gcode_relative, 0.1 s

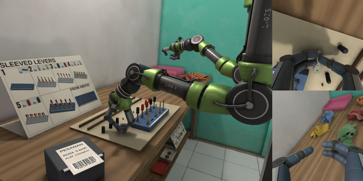R 510 -475 261, 65 -57 -50, -75 -58 -32, 19, tips 0 -18 130, 12 18 130, -12 17 131. L 466 178 21, 0 0 -100, 98 20 0, 0, tips 0 9 129, 12 -7 130, -12 -7 130. Base. Camera 109 739 364, 44 -86 -27, -88 -47 4

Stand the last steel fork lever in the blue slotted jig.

T1 G91 G1 X0.0 Y0.0 Z0.0 A0.0 B0.0 C0.0 S18.2
T2 G91 G1 X-1.0 Y0.0 Z6.3
